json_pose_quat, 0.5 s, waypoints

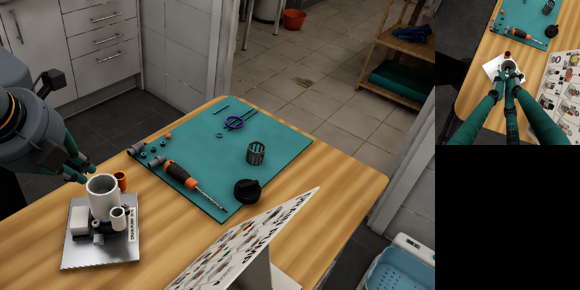R 435 119 206, -12 48 -87, 46 80 38, 11. Base. Camera 878 -80 672, -46 60 -65, 74 67 8
{"arm": {"position": [0.435, 0.119, 0.206], "rotation": [0.116, -0.215, -0.943, -0.227], "gripper": 0.011}, "base": [0.000, 0.000, 0.000]}

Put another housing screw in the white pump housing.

{"arm": {"position": [0.453, 0.086, 0.124], "rotation": [0.192, -0.271, -0.887, -0.321], "gripper": 0.007}}
